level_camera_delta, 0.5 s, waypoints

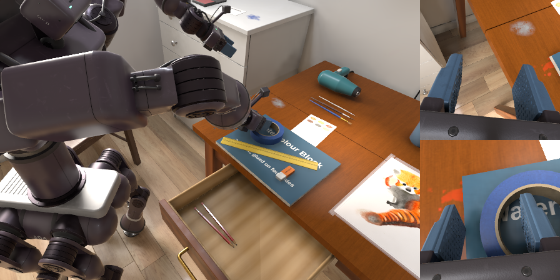R 172 604 750, 64 58 51, 62 1 -79, 60. L 74 454 994, 79 60 7, 9 -1 -100, 56. Camera 752, 0 68 73, 100 0 0

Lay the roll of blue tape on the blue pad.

R430415355498511502500 L500500500
